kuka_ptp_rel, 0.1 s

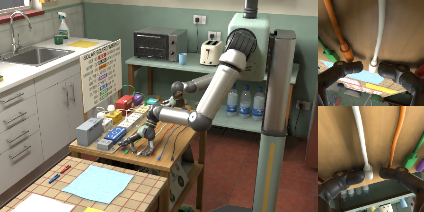R joints 9 32 -43 97 15 -97 34, 457 -322 5, 12 -51 -85, 97 -10 20, 18, tips 0 -18 127, 23 102 129, 0 18 131, -23 103 129. L joints 20 27 -51 89 -6 -94 44, 519 262 5, 25 52 -82, -97 16 -19, 19, tips 0 18 127, 23 -102 129, 0 -18 131, -23 -103 129. Torso joints 852. Base. Camera -29 1867 947, 25 -89 -37, -96 -27 1

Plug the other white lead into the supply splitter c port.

R: PTP_REL {A1 0.04, A2 0.01, A3 -0.07, A4 0.10, A5 0.00, A6 -0.12, A7 0.05}
R: GRIP(16.7)
R: SET_thumb({thumb_x 0.0, thumb_y 3.3, thumb_z -0.5})
R: SET_middle({middle_x 0.0, middle_y -2.6, middle_z 0.0})
L: PTP_REL {A1 0.05, A2 -0.06, A3 -0.04, A4 -0.04, A5 0.01, A6 -0.03, A7 0.01}
L: GRIP(16.2)
L: SET_thumb({thumb_x 0.0, thumb_y -3.4, thumb_z -0.4})
L: SET_middle({middle_x 0.0, middle_y 2.6, middle_z 0.0})
